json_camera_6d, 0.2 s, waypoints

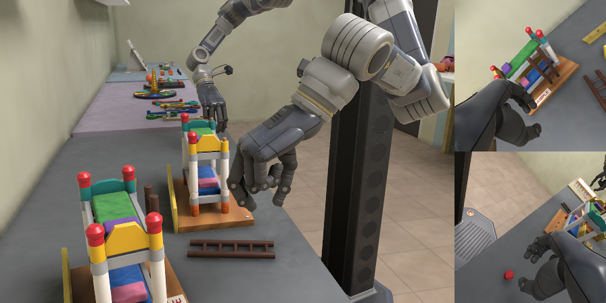R -34 -80 1286, 1 95 31, 43 28 -86, 32, tips 15 23 124, 24 70 125, 6 71 126, -10 40 66, -21 39 59. L 53 66 563, 1 95 32, 99 -7 15, 25, tips 15 -27 124, 23 -67 126, 7 -67 125, -10 -40 66, -21 -39 59. Base. Camera 426, -1 -95 -32
{"right": {"position": [-0.034, -0.080, 1.286], "rotation": [0.903, -0.146, 0.404, 0.429, 0.279, -0.859], "gripper": 0.032, "thumb": [0.015, 0.023, 0.124], "index": [0.024, 0.070, 0.125], "middle": [0.006, 0.071, 0.126], "ring": [-0.010, 0.040, 0.066], "little": [-0.021, 0.039, 0.059]}, "left": {"position": [0.053, 0.066, 0.563], "rotation": [-0.167, -0.309, 0.936, 0.986, -0.066, 0.154], "gripper": 0.025, "thumb": [0.015, -0.027, 0.124], "index": [0.023, -0.067, 0.126], "middle": [0.007, -0.067, 0.125], "ring": [-0.010, -0.040, 0.066], "little": [-0.021, -0.039, 0.059]}, "base": [0.000, 0.000, 0.000]}

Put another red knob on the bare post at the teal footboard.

{"right": {"position": [-0.033, -0.051, 1.299], "rotation": [0.902, -0.147, 0.406, 0.432, 0.279, -0.858], "gripper": 0.032, "thumb": [0.015, 0.023, 0.124], "index": [0.024, 0.070, 0.125], "middle": [0.006, 0.070, 0.125], "ring": [-0.010, 0.040, 0.065], "little": [-0.021, 0.039, 0.059]}, "left": {"position": [0.053, 0.066, 0.563], "rotation": [-0.167, -0.309, 0.936, 0.986, -0.066, 0.155], "gripper": 0.025, "thumb": [0.015, -0.027, 0.124], "index": [0.024, -0.068, 0.126], "middle": [0.007, -0.067, 0.125], "ring": [-0.010, -0.040, 0.066], "little": [-0.021, -0.040, 0.059]}, "base": [0.000, 0.000, 0.000]}
